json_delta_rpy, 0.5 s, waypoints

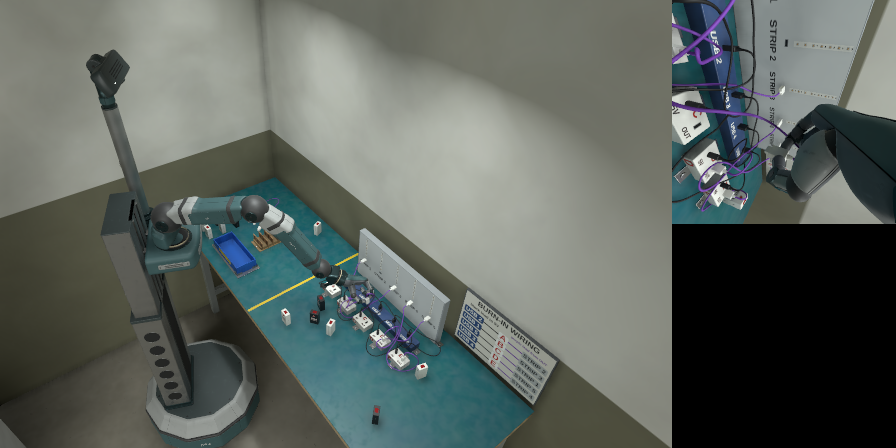R 770 -276 172, 37 -70 -61, 89 45 3, 4, tips 20 33 108, 18 58 109, 6 45 62. Base. Camera 354 -1446 1617, 18 74 -65, 98 -22 1

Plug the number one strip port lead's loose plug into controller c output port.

{"arm": {"position": {"x": 5.8, "y": 2.4, "z": -87.9}, "rotation": {"roll": 1.1, "pitch": -0.4, "yaw": -0.3}, "grip": 0.00, "thumb": {"thumb_x": 2.1, "thumb_y": 27.6, "thumb_z": -20.2}, "index": {"index_x": 7.1, "index_y": -27.2, "index_z": -22.3}, "middle": {"middle_x": 0.0, "middle_y": 0.0, "middle_z": 0.1}}, "base": {"forward": 0.1, "left": 0.0, "turn_left": 0.0}}
